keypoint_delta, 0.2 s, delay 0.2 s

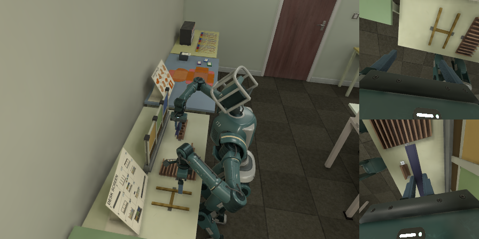R 45 1092 1415, 0 100 0, -99 0 16, 18. L 64 991 845, 0 100 0, 16 0 99, 110. Base. Camera 1342, 3 58 81, 100 -5 0

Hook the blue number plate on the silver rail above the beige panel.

R429431478483501503518500498 L500499500500500500500500500 B500500500
